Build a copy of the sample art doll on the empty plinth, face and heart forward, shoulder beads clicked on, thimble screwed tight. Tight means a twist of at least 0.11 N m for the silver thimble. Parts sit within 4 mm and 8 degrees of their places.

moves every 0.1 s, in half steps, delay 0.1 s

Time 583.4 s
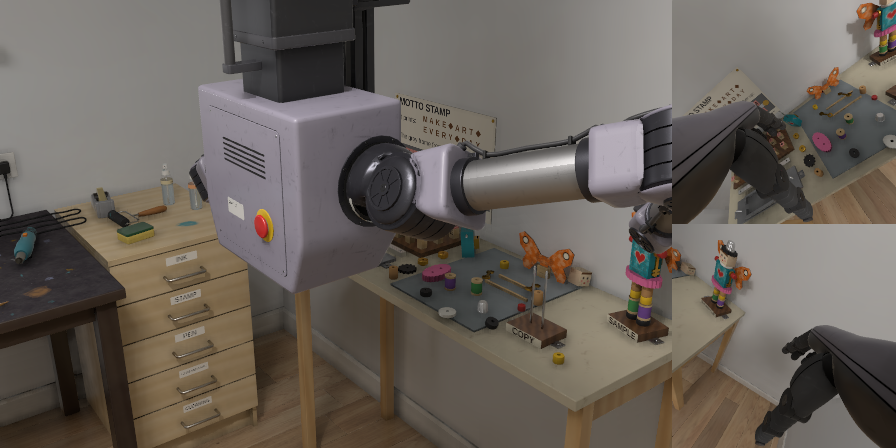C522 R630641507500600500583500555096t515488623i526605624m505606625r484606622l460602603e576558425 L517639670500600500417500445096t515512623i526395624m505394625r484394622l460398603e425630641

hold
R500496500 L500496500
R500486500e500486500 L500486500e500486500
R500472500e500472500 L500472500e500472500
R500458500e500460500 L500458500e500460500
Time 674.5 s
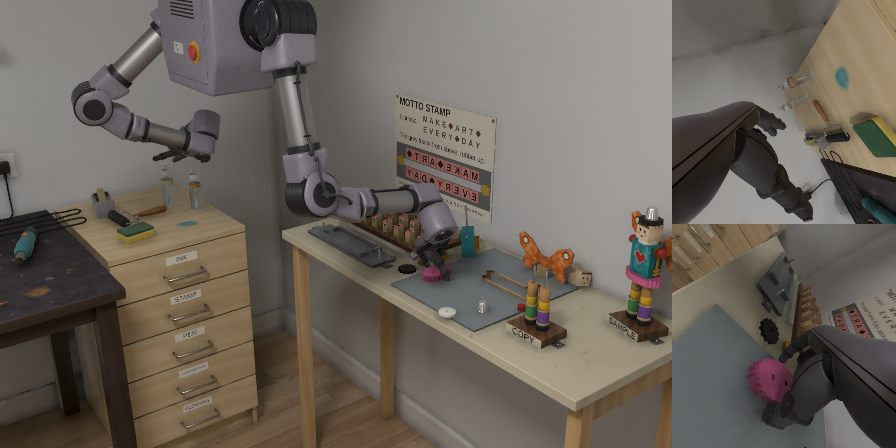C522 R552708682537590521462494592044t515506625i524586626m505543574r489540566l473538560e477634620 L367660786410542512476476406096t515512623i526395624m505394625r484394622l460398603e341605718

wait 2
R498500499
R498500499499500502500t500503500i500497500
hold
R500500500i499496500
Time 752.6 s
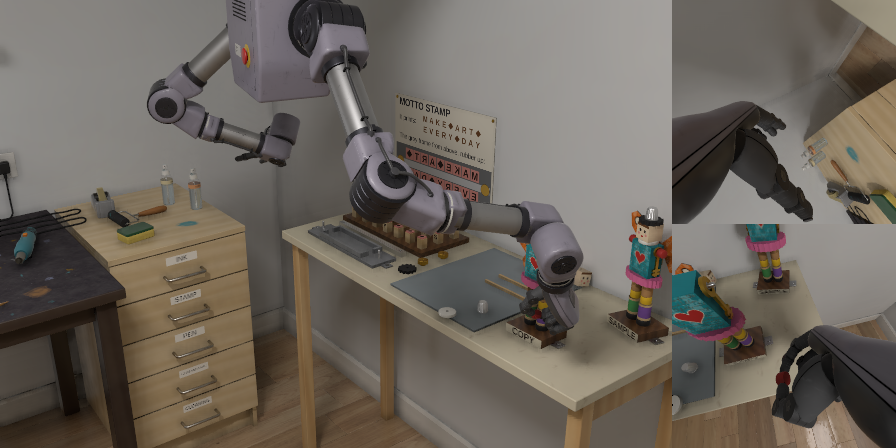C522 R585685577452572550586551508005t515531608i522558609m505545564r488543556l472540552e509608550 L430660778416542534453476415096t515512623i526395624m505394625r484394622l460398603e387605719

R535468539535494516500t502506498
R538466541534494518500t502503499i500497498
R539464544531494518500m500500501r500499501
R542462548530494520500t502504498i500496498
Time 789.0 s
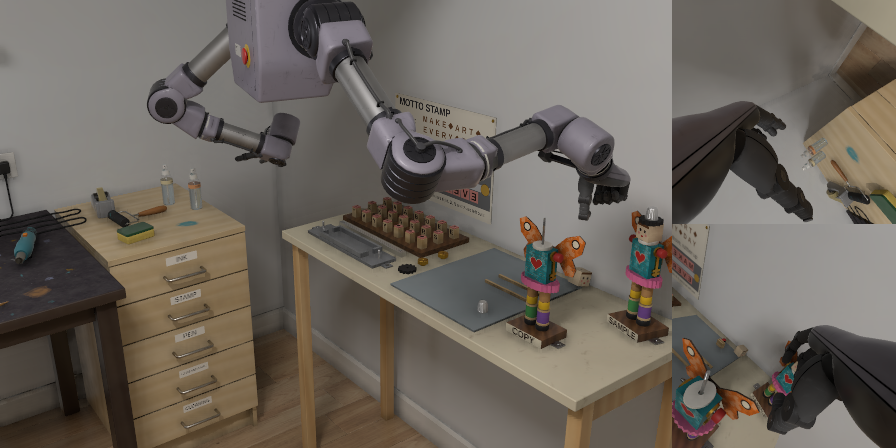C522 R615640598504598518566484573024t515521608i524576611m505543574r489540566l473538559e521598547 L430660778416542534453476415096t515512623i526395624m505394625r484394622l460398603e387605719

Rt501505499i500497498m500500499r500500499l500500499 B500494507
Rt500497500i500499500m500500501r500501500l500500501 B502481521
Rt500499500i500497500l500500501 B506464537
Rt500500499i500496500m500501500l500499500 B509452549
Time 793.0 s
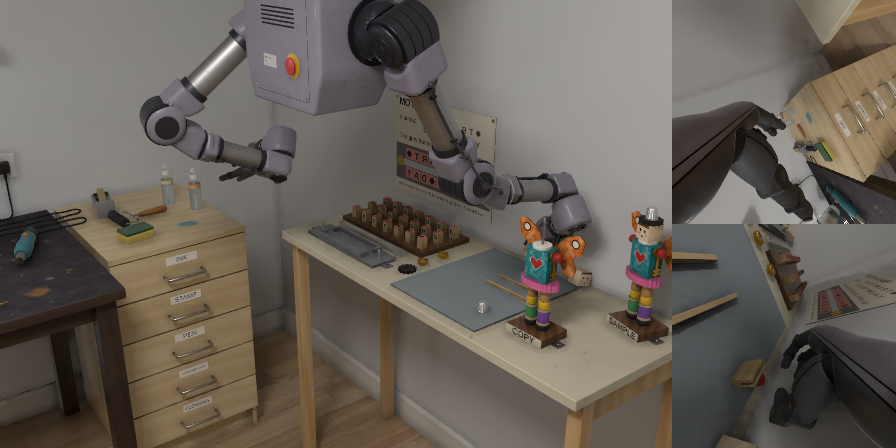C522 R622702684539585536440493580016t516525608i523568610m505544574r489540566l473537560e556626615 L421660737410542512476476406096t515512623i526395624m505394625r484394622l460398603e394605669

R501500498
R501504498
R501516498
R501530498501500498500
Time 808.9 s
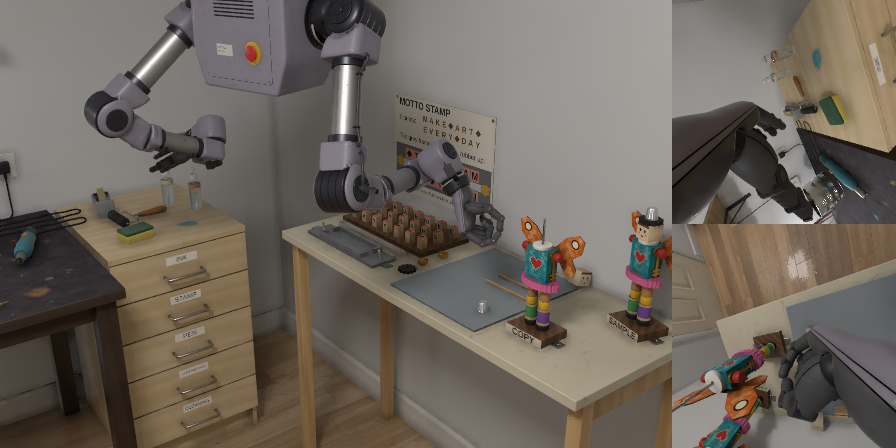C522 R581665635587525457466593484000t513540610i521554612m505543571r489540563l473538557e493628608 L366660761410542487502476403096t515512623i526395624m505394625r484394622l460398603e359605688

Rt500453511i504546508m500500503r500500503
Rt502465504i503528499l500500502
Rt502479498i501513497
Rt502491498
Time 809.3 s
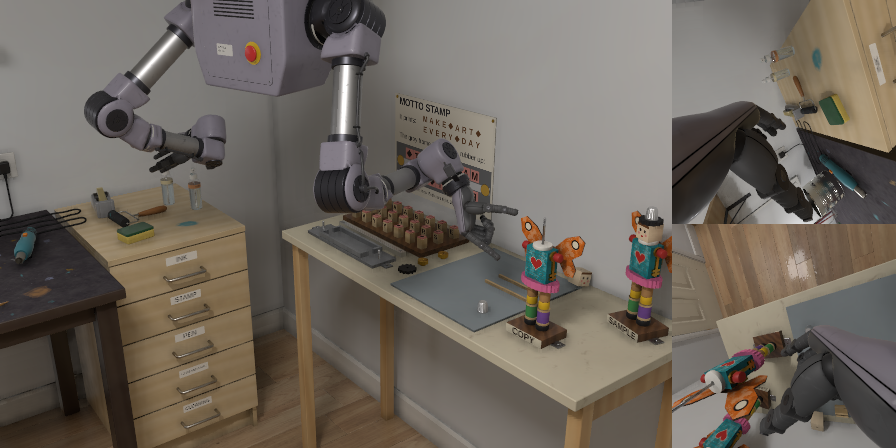C522 R581665635587525457466593484064t514494625i525601626m505543574r489540566l473538559e493628608 L366660761410542488502476403096t515512623i526395624m505394625r484394622l460398603e359605688

hold
R502500501502502501500t501503501i500498501
R516494509505504508500t500508502i499494501
R533486519510508515500t500511501i499491500
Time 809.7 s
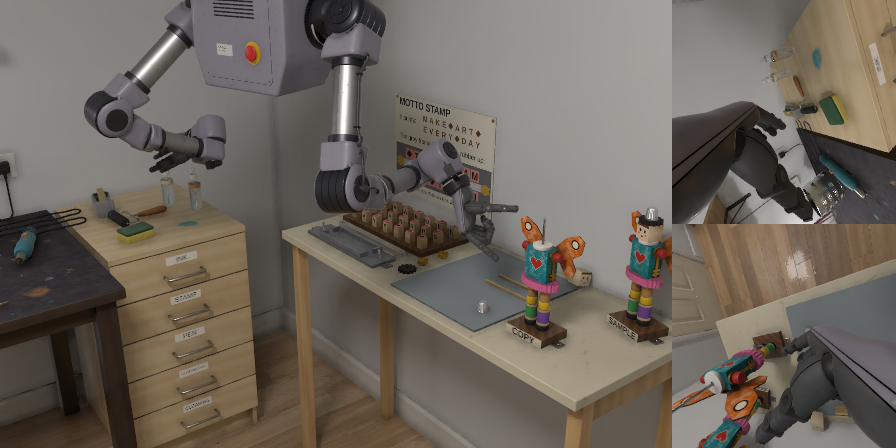C522 R581665635586526456465593485068t515490624i526602625m505543574r489540566l473538559e493628608 L366660761410542488502476403096t515512623i526395624m505394625r484394622l460398603e359605688

R548484528516512521500t500511500i499490500
R555486532520516526500t500510499i499491499
R555488532523518528500t500509500i499491500
R556486531525518529500t500510500i499490500
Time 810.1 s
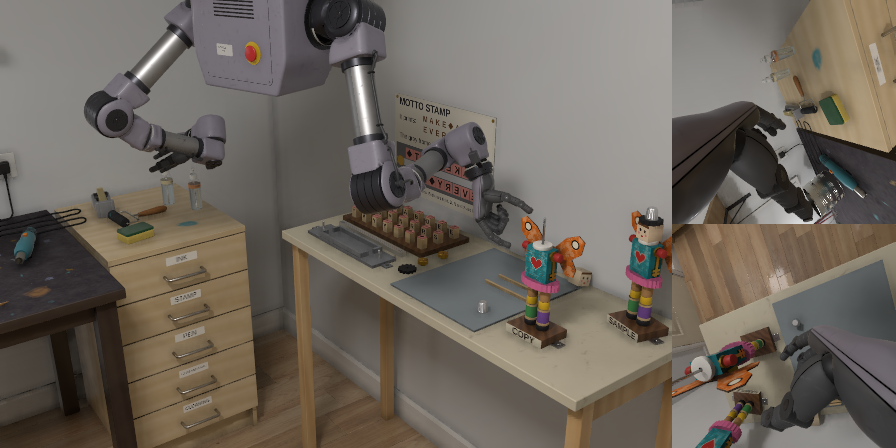C522 R592663641575546453449586502045t515505624i524588625m505543574r489540566l473538559e517627609 L366660761410542487502476403096t515512623i526395624m505394625r484394622l460398603e359605688

R553488529527518525500t500511500i499489500
R549490527528518523500t500501500i500499500
R546492525531518523500t500510499i499490499m500500499r500500499l500500499
R547494523532518521500t500498500i500498500m500500501r500500501l500500501
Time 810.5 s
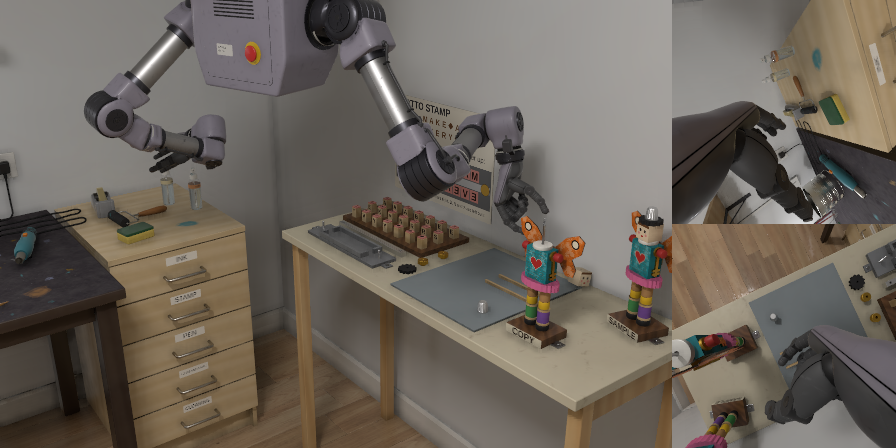C522 R601661647560567455437573525033t515513624i523579625m505543574r489540566l473538559e540616604 L366660761410542487502476403096t515512623i526395624m505394625r484394622l460398603e359605688

R547498523534518518500t500501500i500496500m500500501
R545504522536518517500t500501500r500500501l500500501
R543508521539518513500t501515498i499486497m500500498r500500498l500500499
R543514518538518511500t500501500i500499500m500500499r500500499l500500499
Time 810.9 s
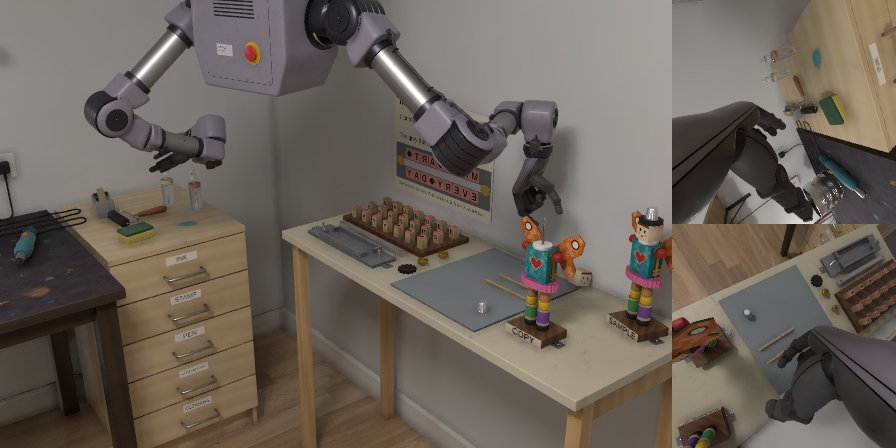C522 R610662652546582466434557549024t515519624i523572625m505543574r489540566l473538560e553602600 L366660761410542487502476403096t515512623i526395624m505394625r484394622l460398603e359605688

R538522518537518508500t500501500i500500501
R535526516537518503500t500495501i501507502m500500501r500500501
R532532512538518502500
R529536510538516499500i500502500
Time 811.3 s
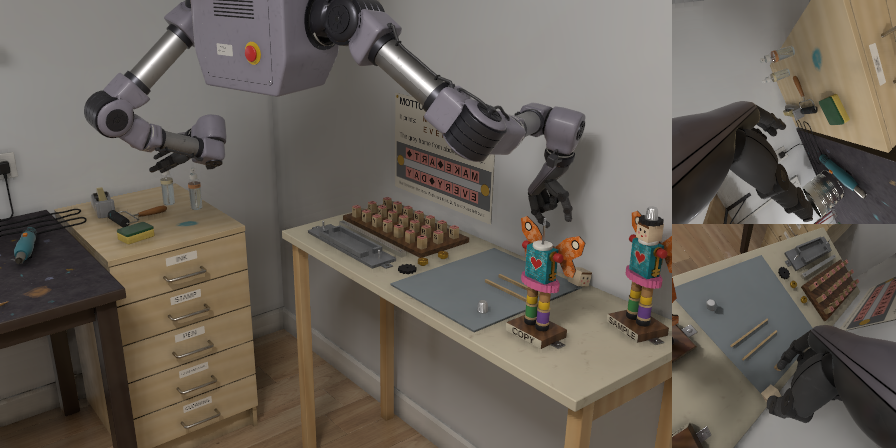C522 R617666656540590481439541568025t515519624i523574626m505543574r489540566l473538559e556597598 L366660761410542487502476403096t515512623i526395624m505394625r484394622l460398603e359605688

R524542510539516497500
R523546509538516495500
R519550507536518494500
R518552506536518491500
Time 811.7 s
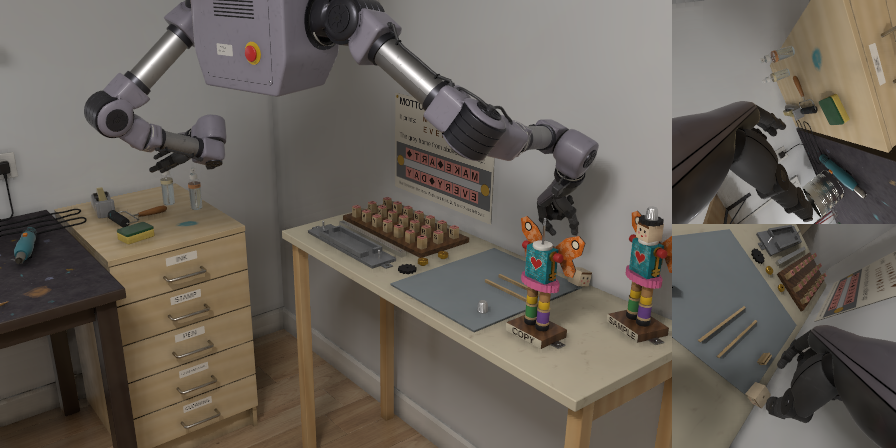C522 R622674658540592501449522583027t516518624i523575626m505543574r489540566l473538559e555596597 L366660761410542488502476403096t515512623i526395624m505394625r484394622l460398603e359605688

R518554506535518488500
R518558506534518485500
R518560508533518483500
R518562508532518482500
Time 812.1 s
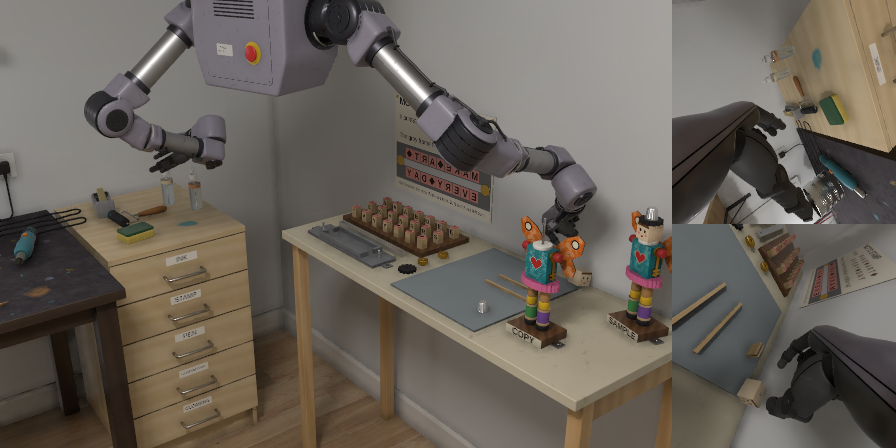C522 R626685661548586517461504592027t516518624i523575626m505543574r489540566l473538559e552602598 L366660761410542488502476403096t515512623i526395624m505394625r484394622l460398603e359605688

R517556507523512485500
R514546508513508489500
R508526507508504495500
hold
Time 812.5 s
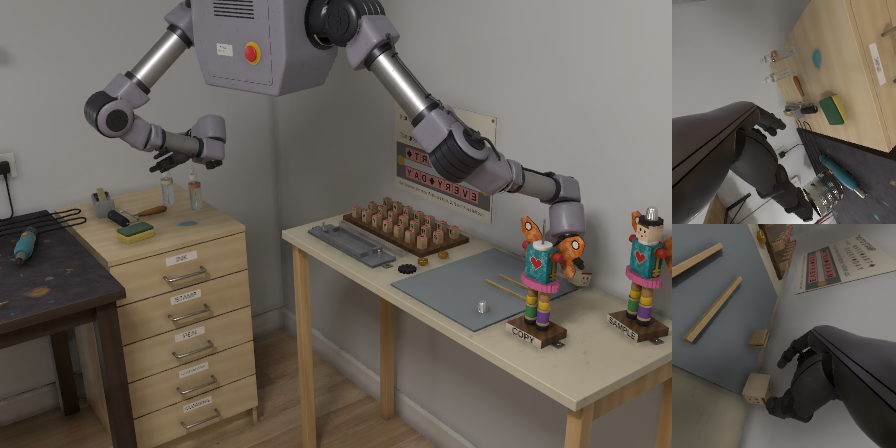C522 R630696663558578525469493595027t516518624i523575626m505543574r489540566l473538559e550610607 L366660761410542488502476403096t515512623i526395624m505394625r484394622l460398603e359605688

R501500498
hold
R502502501
R511512504498500499500
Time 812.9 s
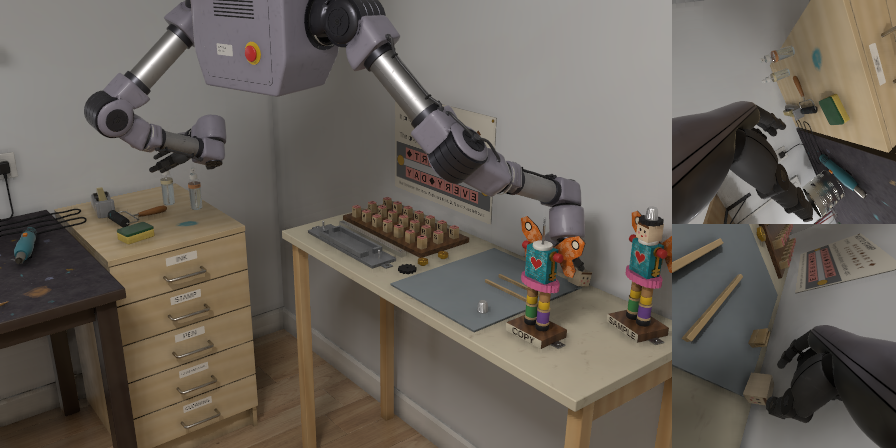C522 R630696663558578525469492595027t516518624i523575626m505543574r489540566l473538559e550611608 L366660761410542488502476403096t515512623i526395624m505394625r484394622l460398603e359605688

R521524508
R523528511498500499500
R520528509
R517524507
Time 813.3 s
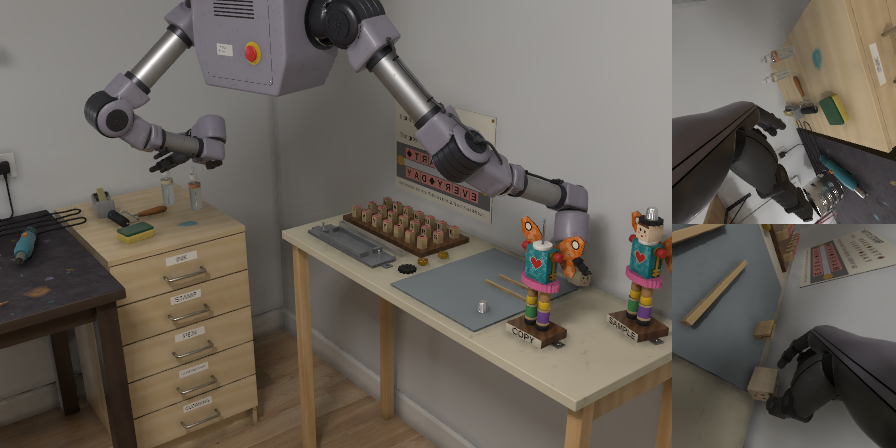C522 R634701665558577525469494595027t516518624i523575626m505543574r489540566l473538559e554614619 L366660761410542488502476403096t515512623i526395624m505394625r484394622l460398603e359605688

R513516505
R505508503
hold
hold
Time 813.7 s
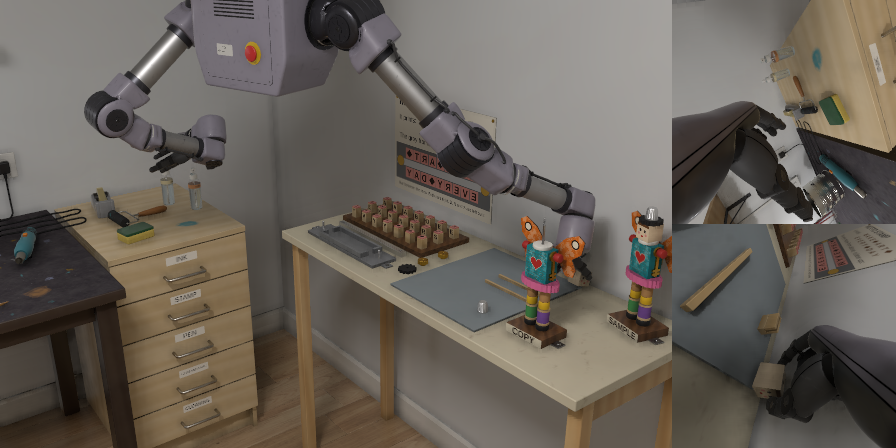C522 R636703665558577525469494595027t516518624i523575626m505543574r489540566l473538559e556614624 L366660761410542488502476403096t515512623i526395624m505394625r484394622l460398603e359605688

hold
Rt500502500i500497500
Rt499506500i499494500
hold
Rt500505500i500494500
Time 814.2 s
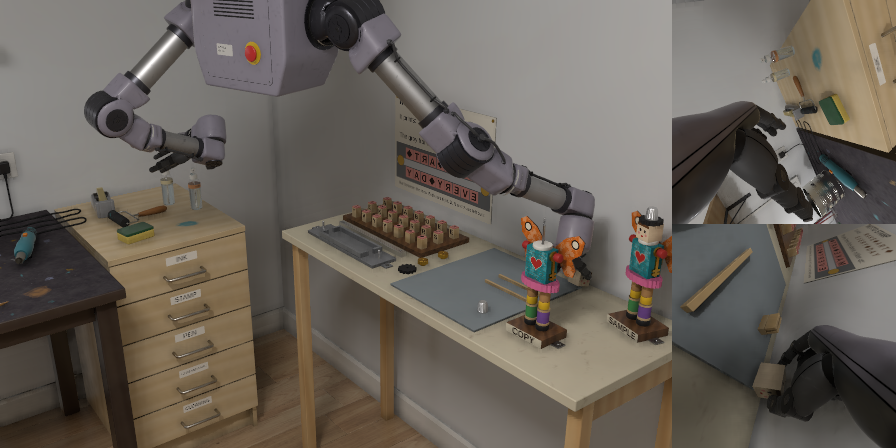C522 R636703665558577524469494595021t515521624i523571626m505543574r489540566l473538559e556614624 L366660761410542488502476403096t515512623i526395624m505394625r484394622l460398603e359605688

Rt501501500i500497500
Rt501508498i499490497m500500498r500500499l500500499
Rt502517496i499483495m500500497r500500497l500500497
R498498499t502522494i499479493m500500497
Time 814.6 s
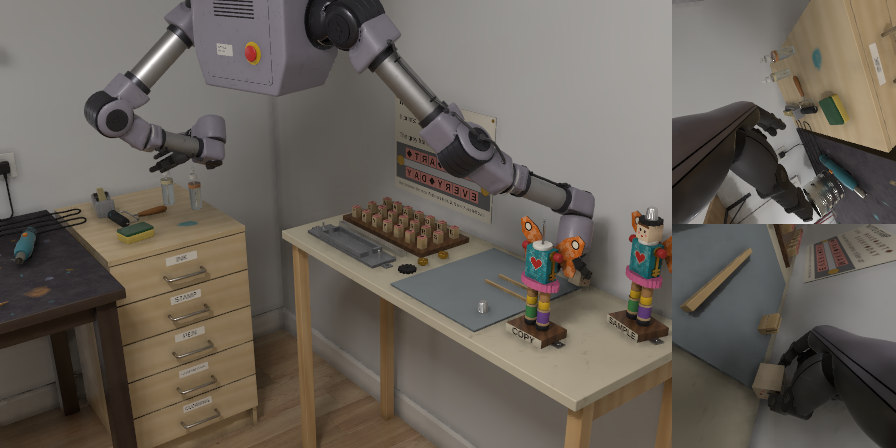C522 R636703665558577524469494595019t515522624i522568626m505543573r489540566l473538558e556614624 L366660761410542488502476403096t515512623i526395624m505394625r484394622l460398603e359605688

R484488495498498503500m500500497r500500497l500500498
R467478490492496509500t503522494i498479493m500500497r500500497l500500498
R455482490484494516500m500500497l500500498
R456492495478492522500m500500497r500500497l500500498
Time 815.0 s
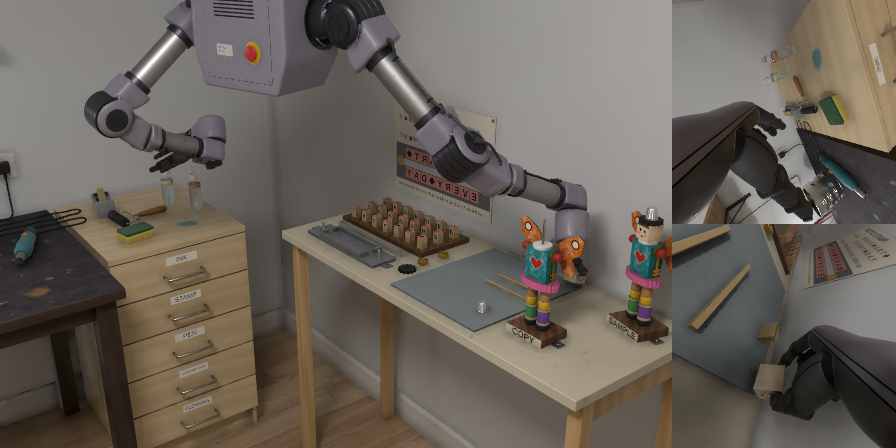C522 R630701663553582521467498594017t513524624i522568625m505544569r489540561l473538555e551614614 L366660761410542487502476403096t515512623i526395624m505394625r484394622l460398603e359605688

R465494493471496522500
R470490487467502520500t505522494m500500497r500501497l500501498
R478484482466508515500
R485476482465514507500m500500497r500501498l500501498
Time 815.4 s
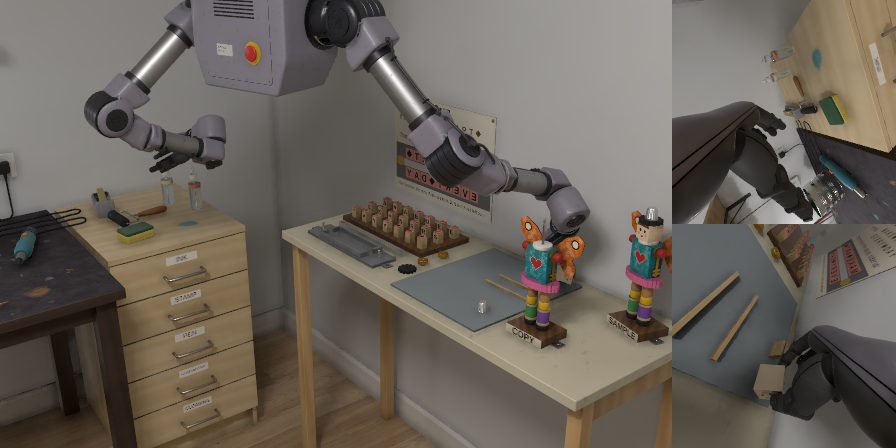C522 R623699661541591504465511593017t513524624i522568626m505544566r488541558l473538553e548614611 L366660761410542487502476403096t515512623i526395624m505394625r484394622l460398603e359605688

R494466483467518501500
R497460485470522496500
R504454489474526489500m500501499r500501499l500501499
R505448491476528486500
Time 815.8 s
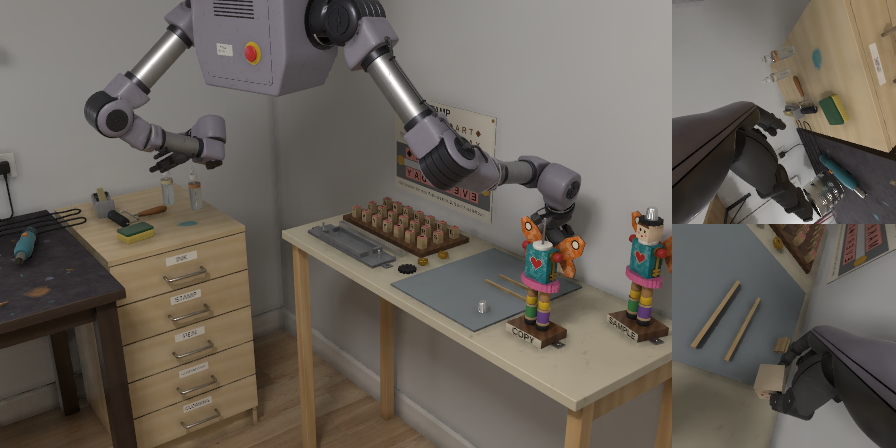C522 R622690656540588475481535592017t513524624i522568626m505544563r488542557l472539551e544615607 L366660761410542488502476403096t515512623i526395624m505394625r484394622l460398603e359605688

R506442497482530483500
R507438500487530478500
R506436501491530476500
R505436503495528474500
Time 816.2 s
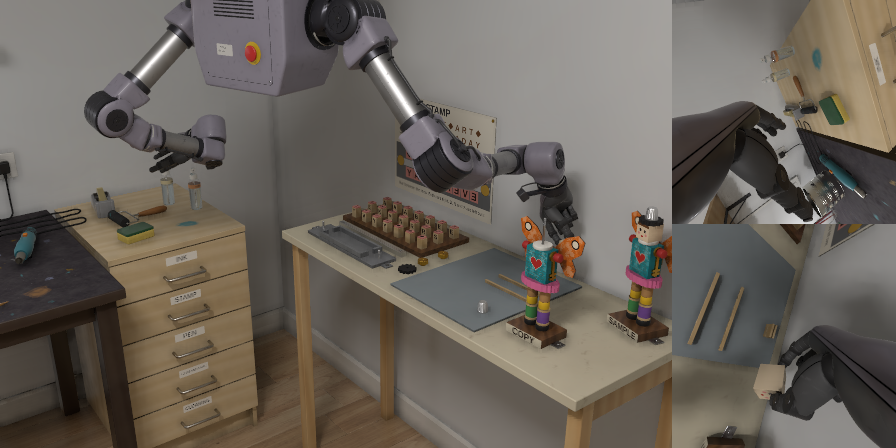C522 R623679655544580459503544590018t513524624i522568626m505545563r488542556l472540551e542614605 L366660761410542487502476403096t515512623i526395624m505394625r484394622l460398603e359605688

R503434506499528474500
R500434507502528473500
R499432509505526473500
R498432508507526472500
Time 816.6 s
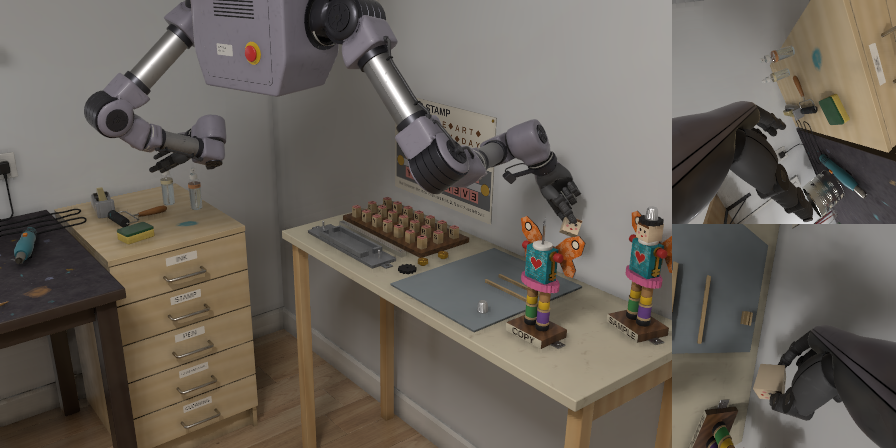C522 R624663656550570449532540586018t513524624i522568626m505545563r488542556l472540551e539614602 L366660761410542488502476403096t515512623i526395624m505394625r484394622l460398603e359605688

R497432510510524471500
R494432510513522470500t506522494r500501500
R491432511515522471500
R489432510516520472500
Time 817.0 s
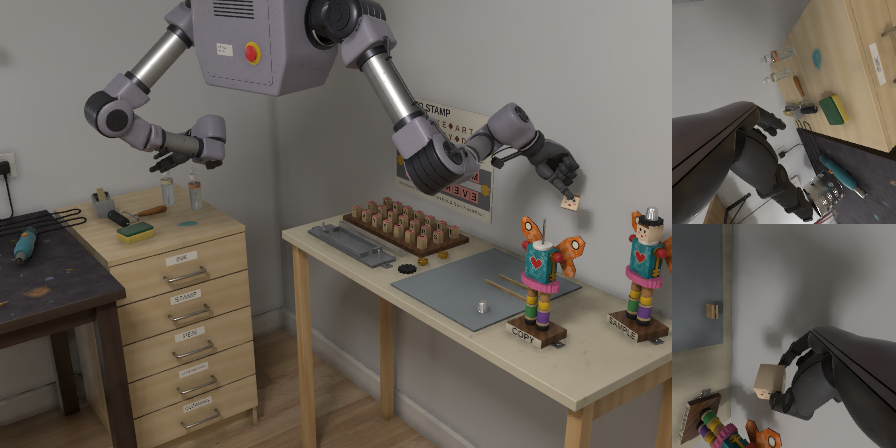C522 R623650658554565446551526582018t514524624i522568626m505545563r488543556l472540551e537614600 L366660761410542488502476403096t515512623i526395624m505394625r484394622l460398603e359605688

R489434510519518472500
R488434509521518473500
R485434510521516473500
R483440509521514475500
